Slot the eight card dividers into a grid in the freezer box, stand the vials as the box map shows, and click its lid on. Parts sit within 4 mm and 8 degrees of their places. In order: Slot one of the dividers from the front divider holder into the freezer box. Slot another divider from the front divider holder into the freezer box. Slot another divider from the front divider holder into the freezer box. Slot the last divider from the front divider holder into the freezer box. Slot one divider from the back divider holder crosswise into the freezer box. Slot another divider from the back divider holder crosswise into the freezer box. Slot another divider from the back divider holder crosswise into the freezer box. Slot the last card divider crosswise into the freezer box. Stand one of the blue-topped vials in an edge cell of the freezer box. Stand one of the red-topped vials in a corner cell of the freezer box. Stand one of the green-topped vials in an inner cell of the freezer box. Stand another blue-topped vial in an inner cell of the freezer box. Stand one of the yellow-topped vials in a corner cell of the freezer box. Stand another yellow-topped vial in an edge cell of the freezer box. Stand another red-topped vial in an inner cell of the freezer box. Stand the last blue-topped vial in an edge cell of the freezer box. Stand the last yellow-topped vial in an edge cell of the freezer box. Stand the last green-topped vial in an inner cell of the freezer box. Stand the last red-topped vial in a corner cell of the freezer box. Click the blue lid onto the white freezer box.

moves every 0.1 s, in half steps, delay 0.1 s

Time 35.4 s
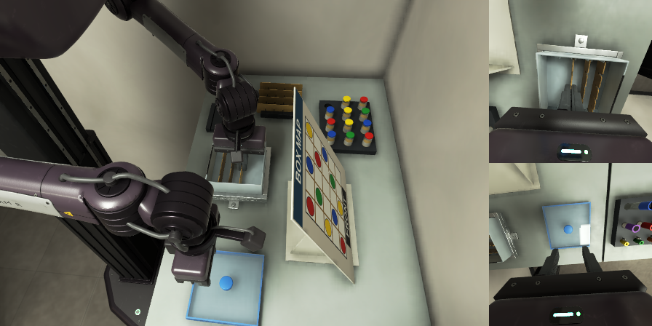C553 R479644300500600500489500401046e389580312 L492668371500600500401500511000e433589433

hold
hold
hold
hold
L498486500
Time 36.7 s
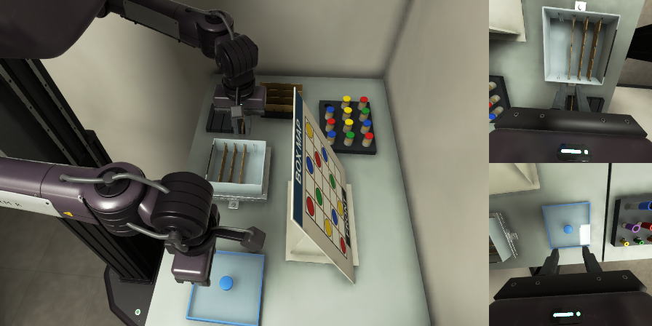C553 R479644300500600500489500401046e389580312 L493655391500600500401500511017e418586433

L504500610
L503506606
L501516596e487496480
L500528574e498498500
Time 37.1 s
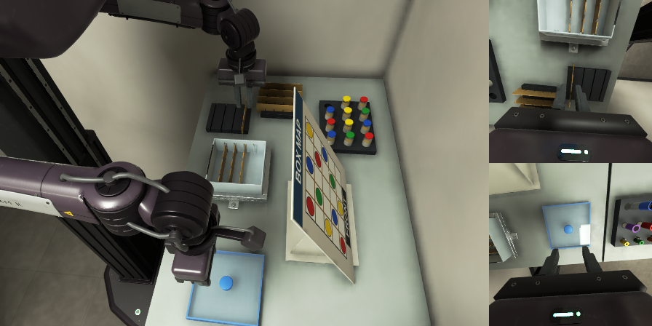C553 R479644300500600500489500401046e390580312 L494656414500600500401500511017e411584427

L500536539e505500523
L501528514e506500529
L499512504
hold
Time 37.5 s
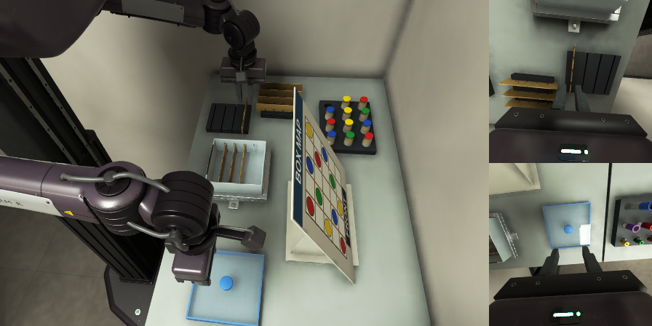C553 R479644301500600500489500401046e390580312 L494663422499600500401499511017e411584429

hold
hold
hold
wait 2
L494504483500502498500
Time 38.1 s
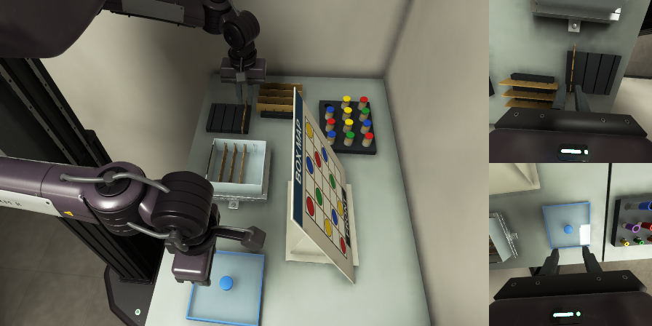C553 R479644300500600500489500401046e390580312 L494663422500600500401500511017e411584430

L494508471
L493518477
L497526486
L499528494
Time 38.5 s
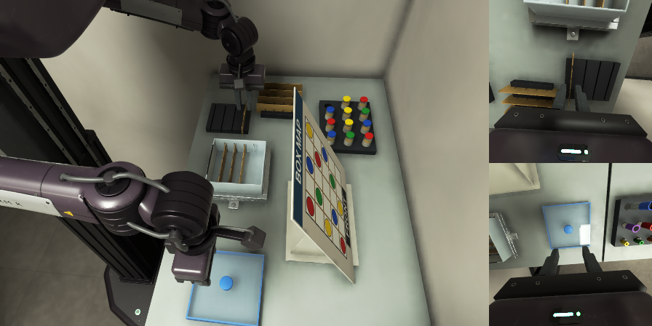C553 R479644300500600500489500401046e390580312 L493665418500600500401500512017e411583433

L500524498
L498514500
hold
hold
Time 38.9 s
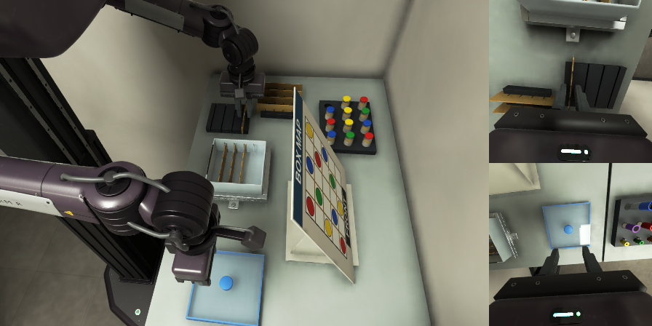C553 R479644300500600500489500401046e390580312 L493670417500600500401500512017e413583436

L498498500500500500484
hold
hold
hold
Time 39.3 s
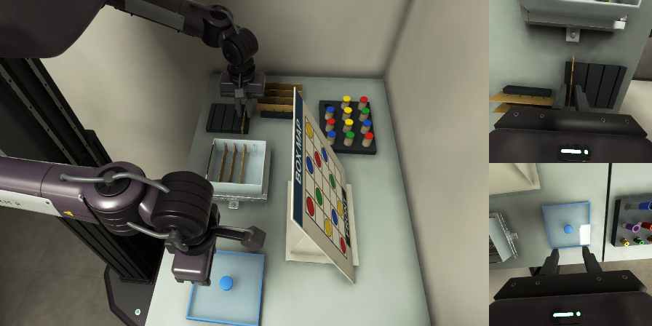C553 R479644300500600500489500401046e390580312 L493670417500600500401500512017e413584436

hold
hold
hold
hold
L498478498
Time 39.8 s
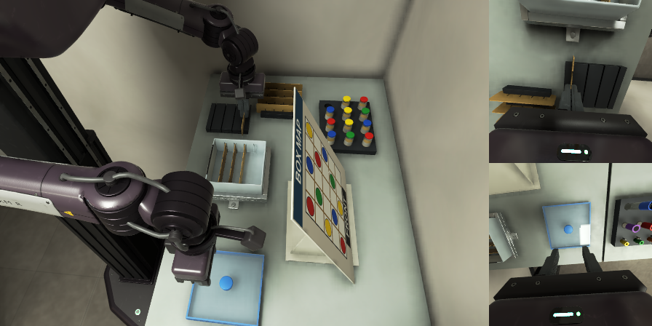C553 R479644300500600500489500401046e390580312 L493670417500600500401500512000e413584436

L498456498
L499434494
L499424486
L502440454
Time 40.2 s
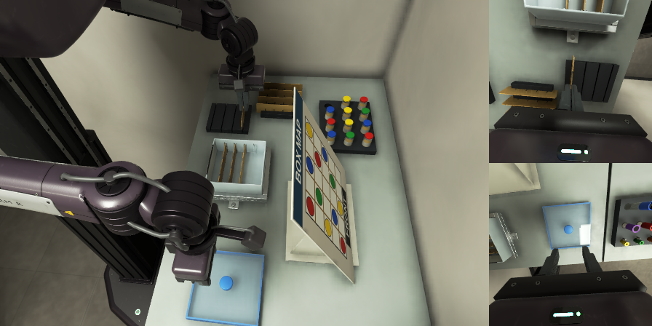C553 R479644301500600500489500401046e390580312 L493662417500600500401500512000e410583431

L505468419500500500500
L508488398
L509498394
L509502394
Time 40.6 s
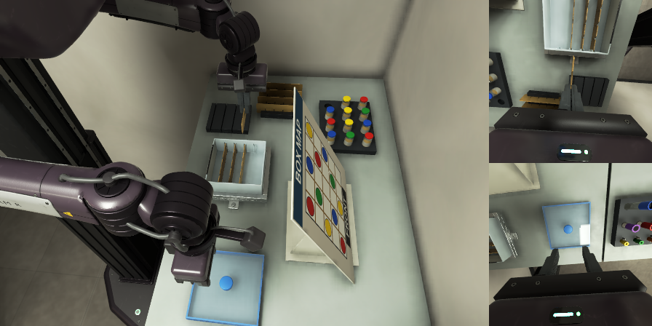C553 R479644300500600500489500401046e390580312 L495653401501600500401501512000e413585429

L507502394
L507500402
L506498417
L504498442
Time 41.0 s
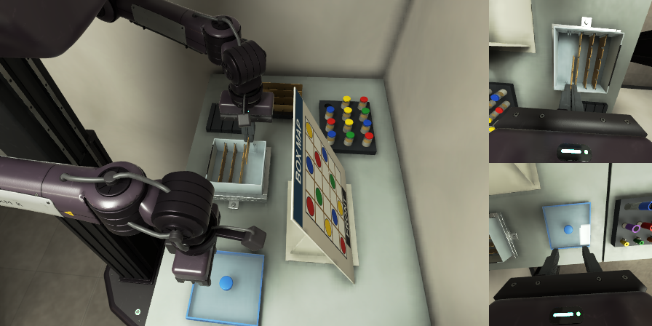C553 R479644300500600500489500401046e389580312 L497654379500600500401500512000e425588430

L501500467
L499500486
hold
hold
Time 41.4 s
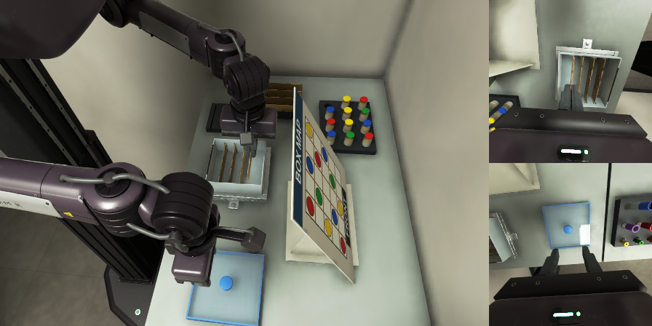C553 R479644300500600500489500401046e389580312 L498654370500600500401500512000e431589427

hold
hold
hold
hold
L498508502
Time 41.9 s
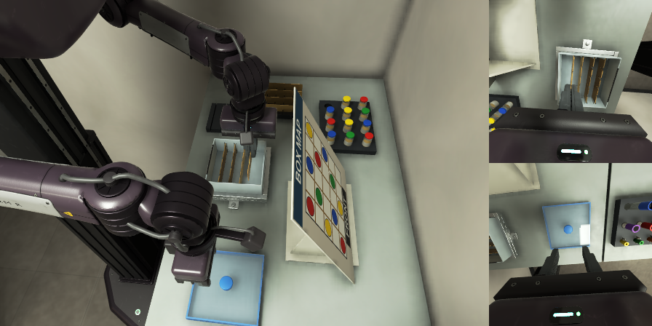C553 R479644300500600500489500401046e389580312 L498654370500600500401500512000e430589427

L501518504500498500500
L500526502
L498526500
L498526502
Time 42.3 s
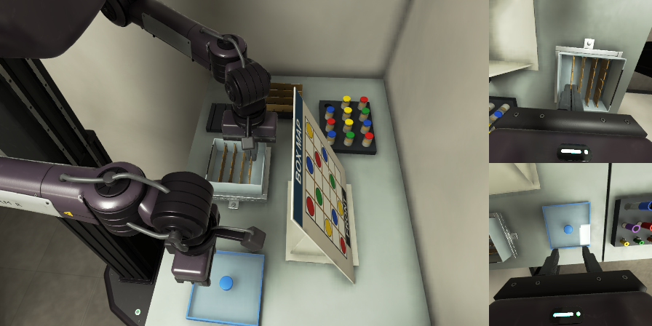C553 R479644300500600500489500401046e389580312 L498658370500600500401500511000e432589428

L498528502
L498528500
L498526500
L498524500
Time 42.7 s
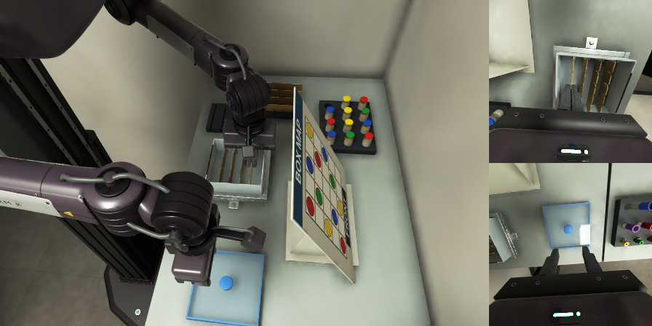C553 R479644300500600500489500401046e389580312 L498665370500600500401500511000e434589429

L498520500
L498512502
hold
hold
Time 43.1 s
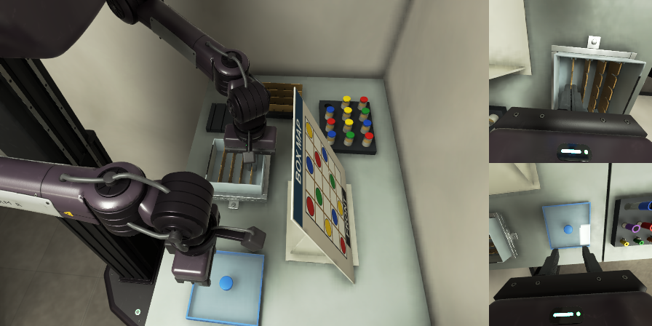C553 R479644300500600500489500401046e389580312 L498668370500600500401500511000e436589430

L498500500500500500516
hold
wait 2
L498494500
L498476500
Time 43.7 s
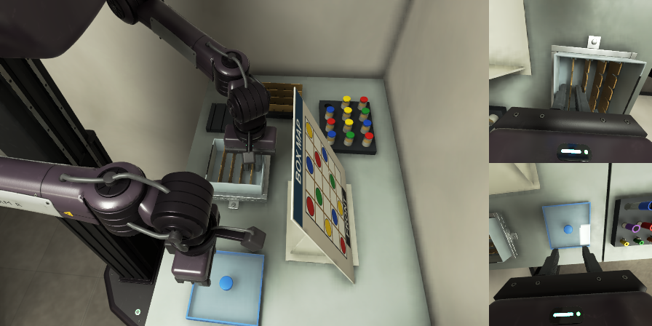C553 R479644300500600500489500401046e389580312 L498668370500600500401500511017e436589430

L498456502
L500444508500498500500
L502446518500492500500
L507464533500480500500
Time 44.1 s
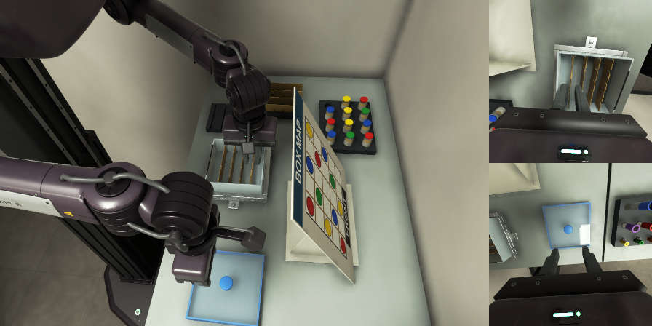C553 R479644300500600500489500401046e389580312 L498660371500600500401500510017e433589429

L511484551500470500500
L513496561500464500500
L512498563500462500500
L512500563500464500500
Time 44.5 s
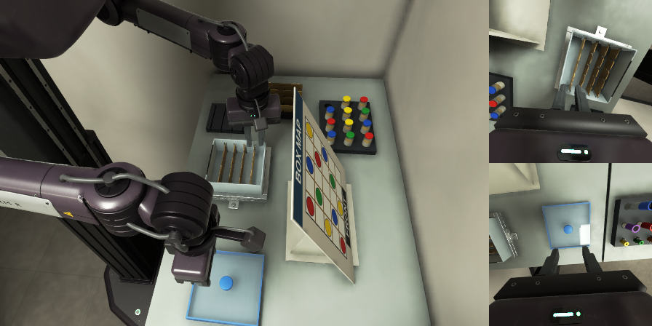C553 R479644300500600500489500401046e389580312 L501655381500600500401500490017e426589428

L514500563502464500500
L514498563502464500500
L512498563500464500500
L512500563500464500500
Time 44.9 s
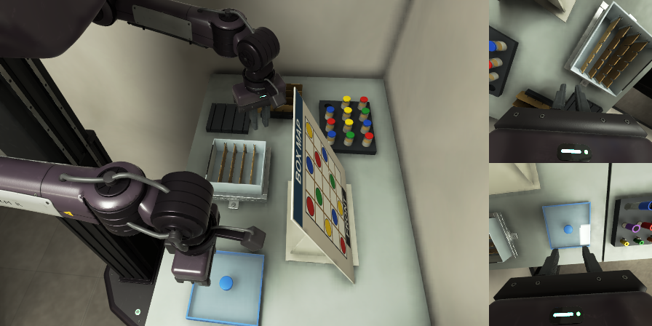C553 R479644300500600500489500401046e389580312 L504655395500600500407500463017e421588427

L514500563500464500500
L514500563500462500500
L513500561502462500500
L514498563502464500500
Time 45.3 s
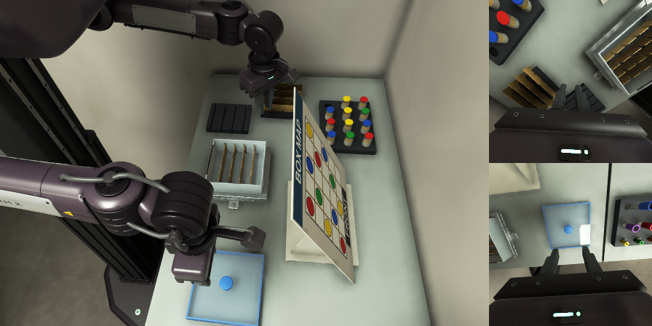C553 R479644300500600500489500401046e389580312 L507655409500600499422499438017e419588422

L512498563500464500500
L512498563500464500500
L514498563502464500500
L514498563502464500500
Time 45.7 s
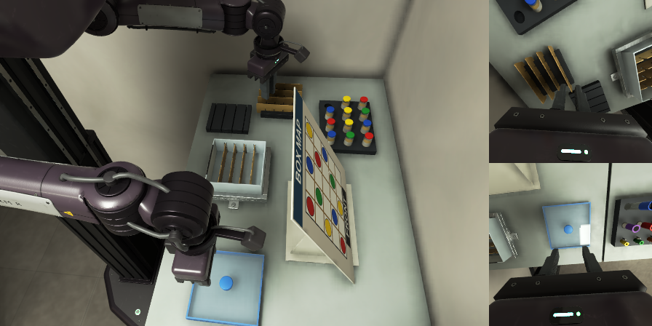C553 R479644300500600500489500401046e389580312 L510655422500600499442499419017e421588418

L514500563500464500500
L511500561500464500500
L513500559502464500500
L510512553502468500500
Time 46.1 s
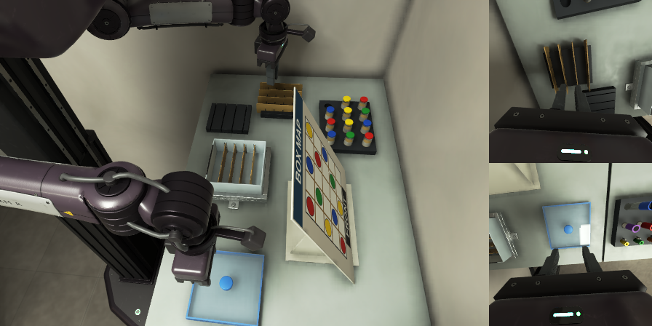C553 R479644300500600500489500401046e389580312 L514655436500600500467500406017e426589416

L507522543500474500500
L504530526500484500500
L503532512
L501520504
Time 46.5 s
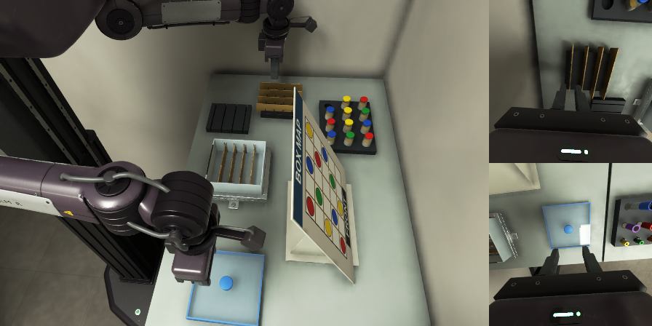C553 R479644301500600500489500401046e389580312 L516660445500600499486499401017e431590416

hold
hold
hold
hold
hold
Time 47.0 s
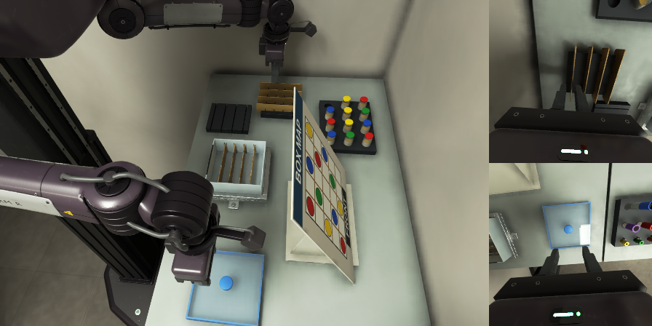C553 R479644300500600500489500401046e389580312 L516663446500600500486500401017e432590417

hold
L511502495
L525508491
L521518493
L509526496
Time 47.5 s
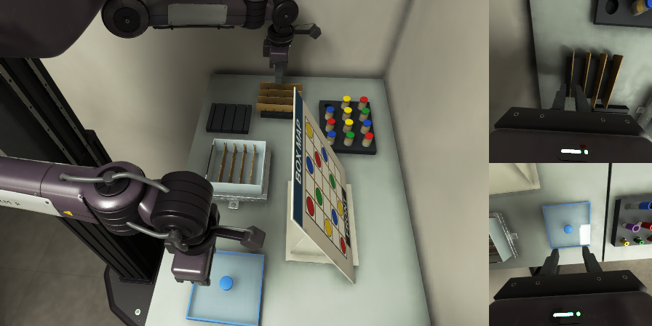C553 R479644300500600500489500401046e389580312 L519664445500600500486500401017e434590418

L502528498
L500524500
L498512500
hold
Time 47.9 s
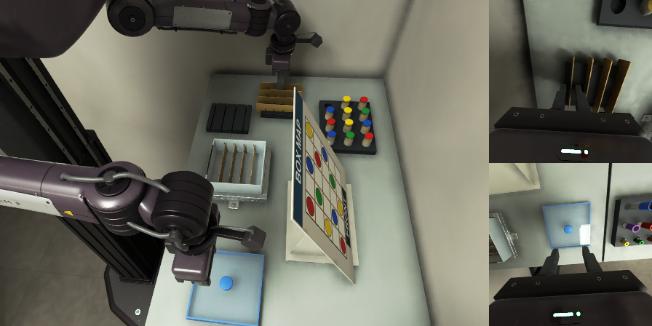C553 R479644300500600500489500401046e389580312 L520670445500600500486500401017e437590420

hold
L498500498500500498484
hold
hold
hold
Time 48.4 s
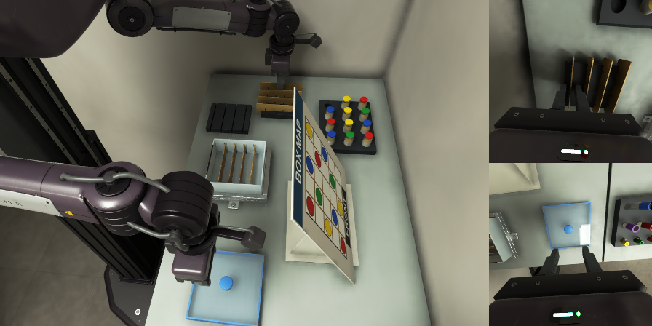C553 R479644300500600500489500401046e389580312 L520670444500600500486500401013e437590419

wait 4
L500498498
hold
hold
hold
L498478498
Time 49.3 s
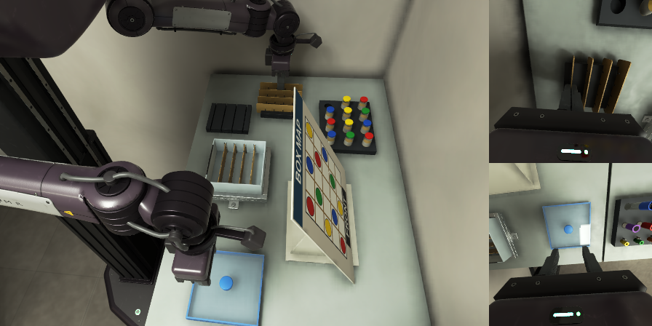C553 R479644301500600500489500401046e389580312 L520670444500600500486500401000e437590419

L498454498
L497432497
L493422487
L476442456
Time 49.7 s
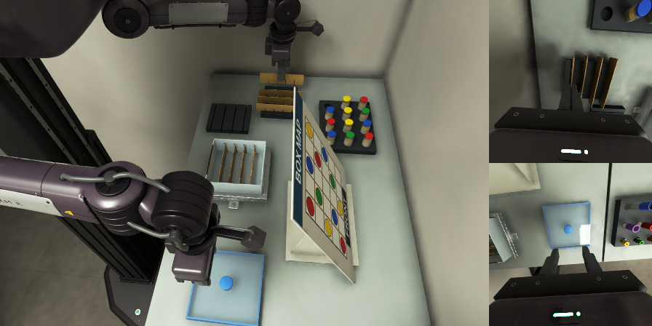C553 R479644301500600500489500401046e389580312 L520659444501600500486500401000e435590418

L460470423500498502500
L452488404
L451498400
L451502400
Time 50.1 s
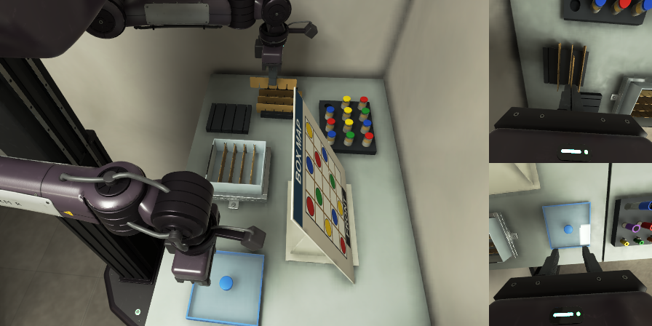C553 R479644300500600500489500401046e389580312 L512653427500600500487500401000e424589416

L451502400
L452500402500498498500
L452500402
L452502402
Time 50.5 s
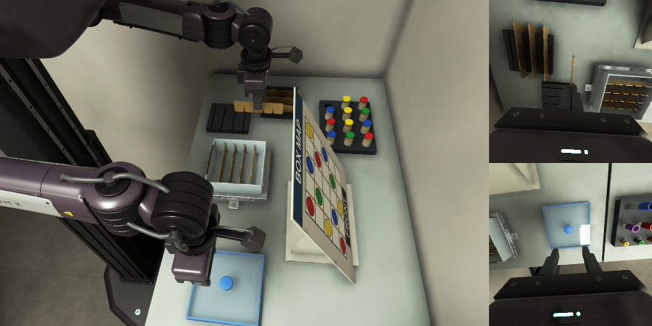C553 R479644300500600500489500401046e389580312 L501653405501600501488501401000e414586424

L454502404498500500500
L459500415
L465500432
L476500456
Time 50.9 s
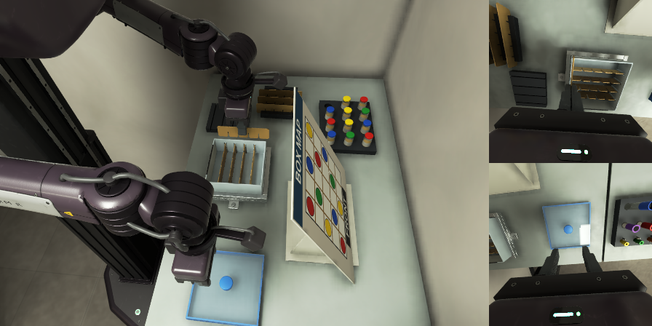C553 R479644300500600500489500401046e390580312 L492654385501600500488501401000e417585433

L487498476
L492498490
hold
hold
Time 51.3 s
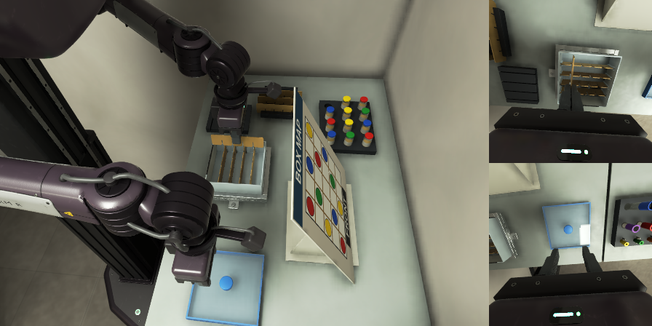C553 R479644300500600500489500401046e390580312 L490654380501600500488500401000e419586435

L500500500500498500500
hold
hold
hold
L498508502
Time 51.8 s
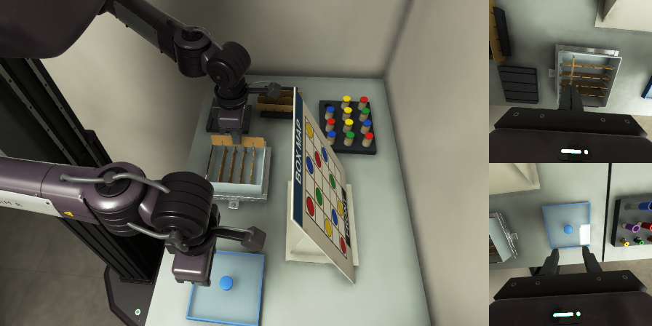C553 R479644300500600500489500401046e390580312 L490654380500600500489500401000e419586434

L498518502498500502500
L498524502
L498526500500498500500
L498528500
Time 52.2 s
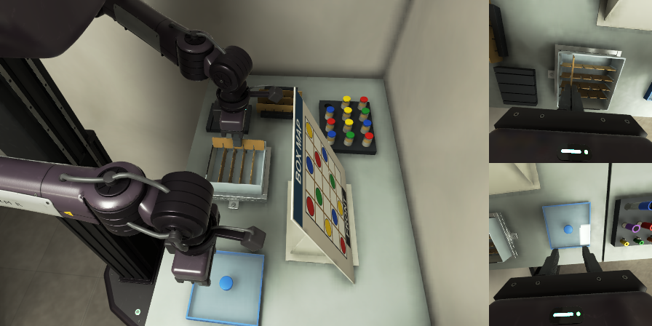C553 R479644300500600500489500401046e390580312 L490657380499600500489499401000e418586432

L498526500
L498526500
L498526500
L498524500
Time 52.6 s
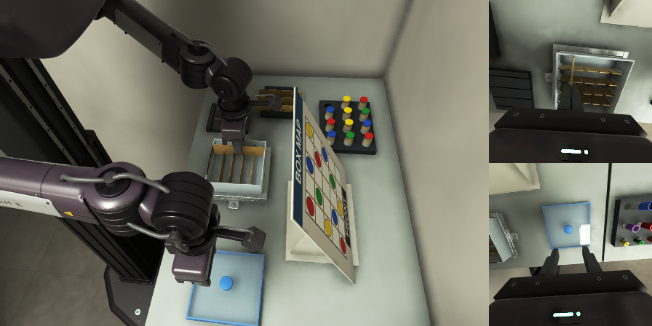C553 R479644300500600500489500401046e390580312 L490664380499600500490500401000e419587430

L498520500
L500512500
hold
hold
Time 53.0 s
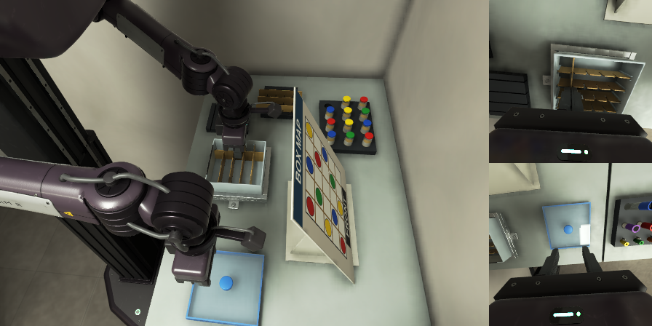C553 R479644300500600500489500401046e390580312 L490668380500600500490500401000e419587429

hold
hold
L498500500500500500516
hold
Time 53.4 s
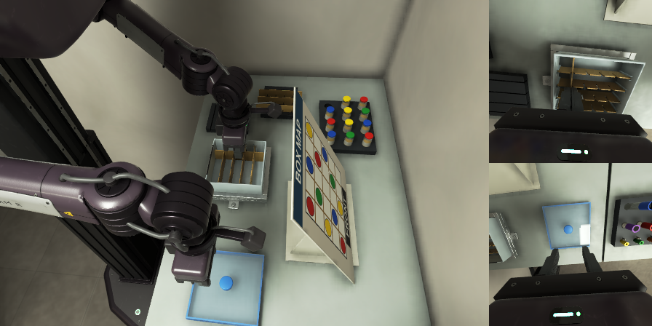C553 R479644300500600500489500401046e390580312 L490668380500600500490500401000e419587429

hold
hold
hold
hold
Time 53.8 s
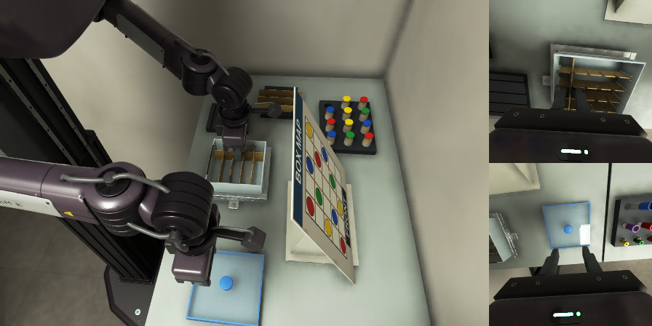C553 R479644300500600500489500401046e390580312 L490668380500600500490500401017e419587429

L498486502
L498464502
L500448508
L507440521
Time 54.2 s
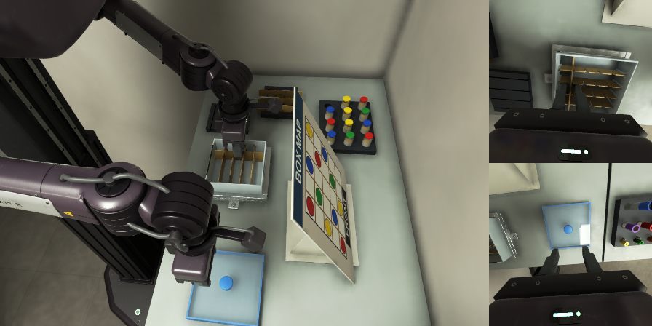C553 R479644300500600500489500401046e389580312 L490663380500600500489500401017e418587430

L518452545500502500500
L531478575
L541494593
L542500599500502500500
